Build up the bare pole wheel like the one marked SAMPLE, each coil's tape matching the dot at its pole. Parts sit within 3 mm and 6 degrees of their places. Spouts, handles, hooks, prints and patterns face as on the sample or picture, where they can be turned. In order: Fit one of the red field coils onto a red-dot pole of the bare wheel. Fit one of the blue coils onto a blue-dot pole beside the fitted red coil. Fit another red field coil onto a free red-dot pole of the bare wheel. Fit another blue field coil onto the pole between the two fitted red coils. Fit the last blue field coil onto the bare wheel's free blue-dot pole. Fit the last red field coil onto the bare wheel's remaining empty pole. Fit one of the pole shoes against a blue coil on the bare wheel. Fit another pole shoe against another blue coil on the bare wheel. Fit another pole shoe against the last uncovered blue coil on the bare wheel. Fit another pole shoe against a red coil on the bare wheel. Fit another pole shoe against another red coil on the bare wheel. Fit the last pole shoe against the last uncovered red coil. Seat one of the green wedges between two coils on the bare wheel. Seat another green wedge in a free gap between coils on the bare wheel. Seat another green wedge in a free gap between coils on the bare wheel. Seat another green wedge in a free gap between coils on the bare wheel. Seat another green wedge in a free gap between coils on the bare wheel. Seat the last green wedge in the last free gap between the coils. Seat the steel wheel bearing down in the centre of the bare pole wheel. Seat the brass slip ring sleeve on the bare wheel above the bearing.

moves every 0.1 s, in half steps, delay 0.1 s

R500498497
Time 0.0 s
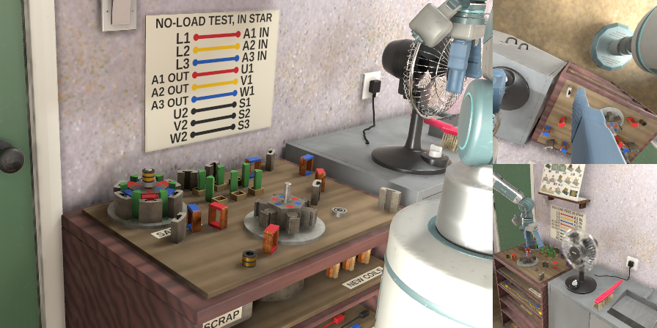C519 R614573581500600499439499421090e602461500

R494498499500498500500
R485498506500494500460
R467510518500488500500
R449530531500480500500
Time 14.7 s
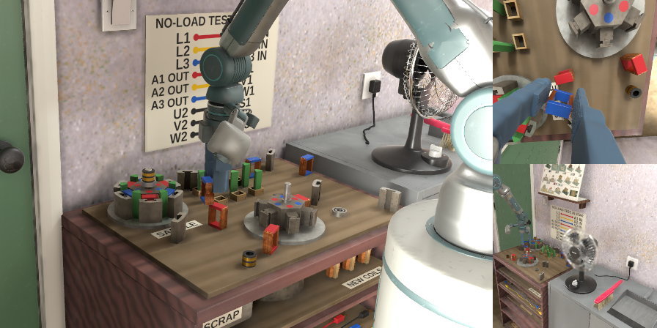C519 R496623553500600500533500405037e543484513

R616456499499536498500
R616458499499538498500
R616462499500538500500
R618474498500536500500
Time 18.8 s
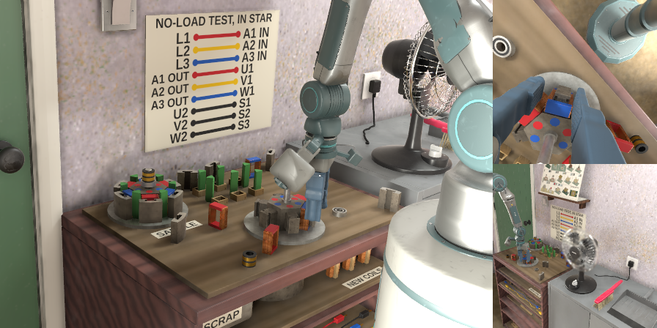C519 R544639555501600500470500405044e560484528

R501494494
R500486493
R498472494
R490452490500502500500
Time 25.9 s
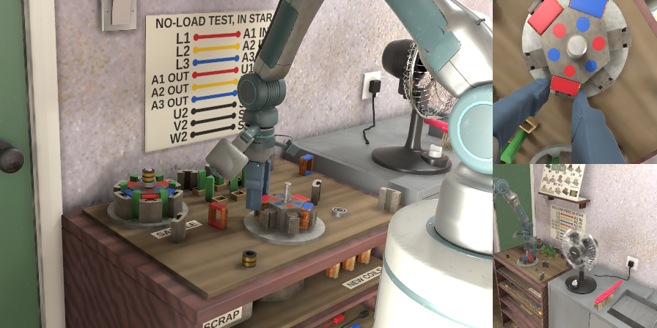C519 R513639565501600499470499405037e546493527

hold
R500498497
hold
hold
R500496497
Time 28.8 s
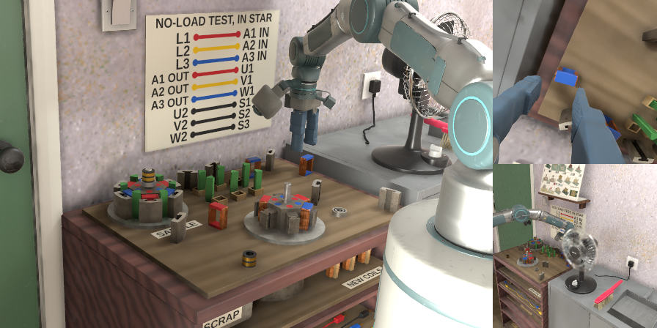C519 R541632647500600499439499421050e568532562

hold
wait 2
R499496496
R498496494
hold
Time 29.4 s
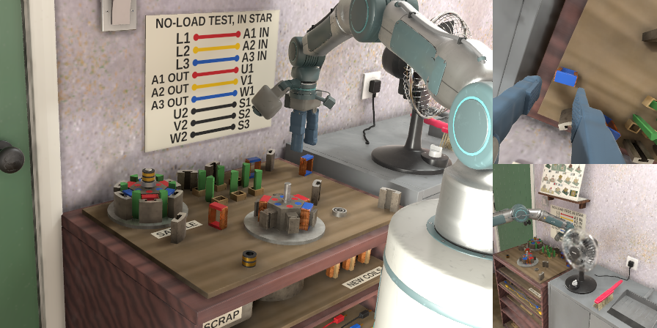C519 R541632646500600500439500421050e568531562

hold
hold
R502508496
R502520496
R502534499
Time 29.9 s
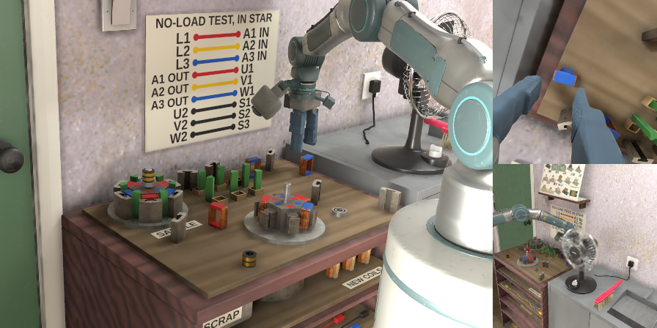C519 R541633646500600500439500421050e568531561

R501536502
R503530500
R503516498500500500460
R503504498500500500460
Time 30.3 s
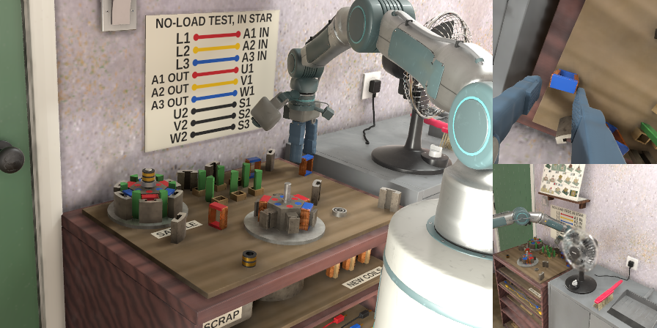C519 R541640647500600499439500421050e567537563

R502498496500500500460
R502496499500500500460
hold
hold
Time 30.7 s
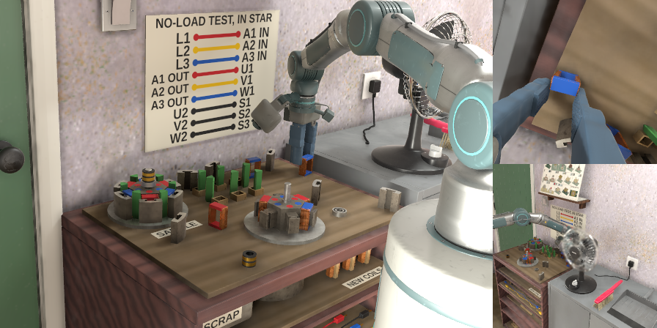C519 R542641647500600499439499421037e568538563

hold
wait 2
R499478491502502499500
R495460482502506499500
R486444459500514500500
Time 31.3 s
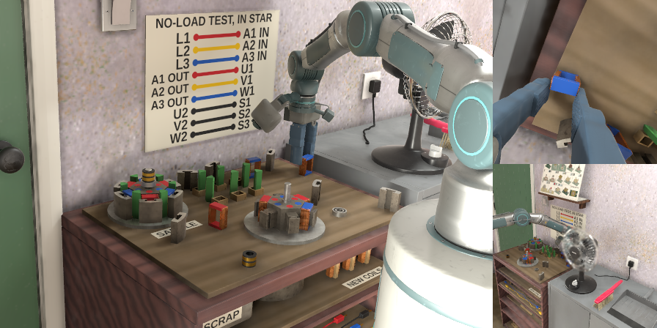C519 R542640647500600499439499421037e568538563

R478448430500522500500
R466466406500530500500
R459486389500536500500
R456500382498538501500
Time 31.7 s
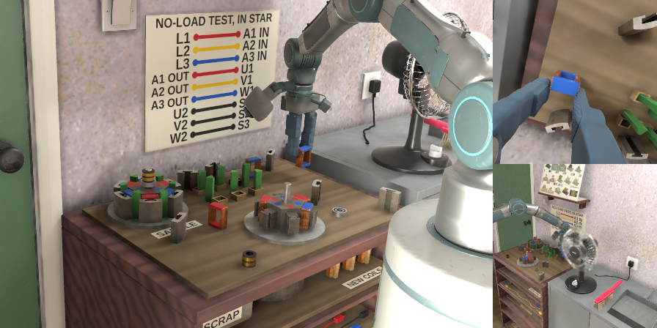C519 R537631635500600500428500431037e565519556

R457500383498538501500
R459500382498538501500
R457500383498538501500
R460504387498538501500
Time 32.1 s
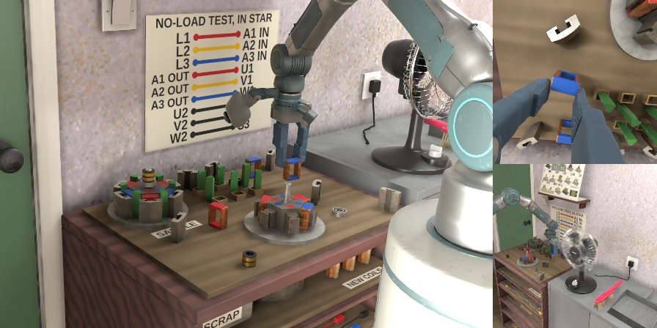C519 R529632612500600500412500452037e560505546

R463510394498536501500
R472516417498528501500
R481516445500518500500
R492510474500508500500
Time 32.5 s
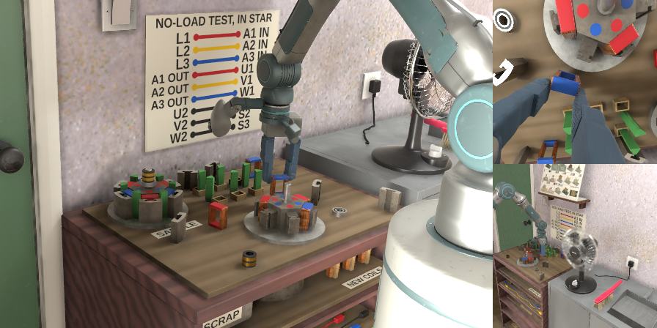C519 R522634594500600500404500473037e554498538

R498502490
hold
hold
hold
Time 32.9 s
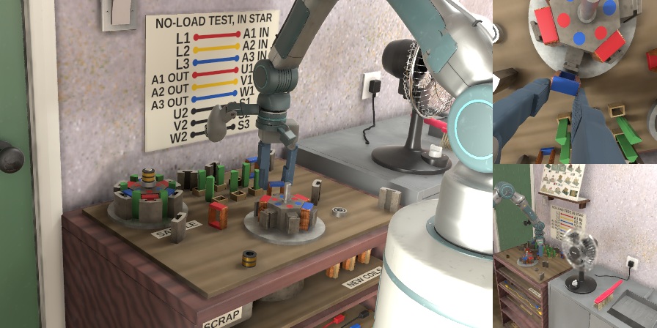C519 R520636589500600500402500478037e553498537

hold
R499496498
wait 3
R503506493499500498500
R502514489
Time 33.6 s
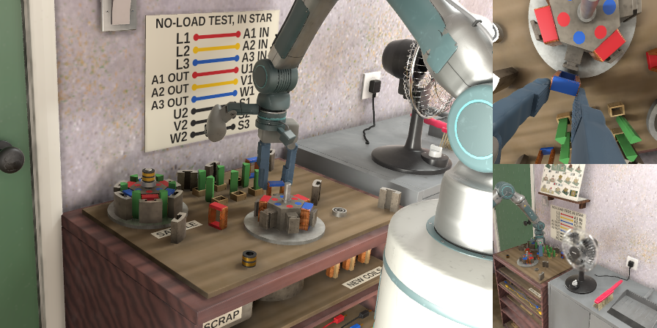C519 R520636589500600500402500478037e553498537

R502514486499502498500
R505506482
R506500474
R506496467
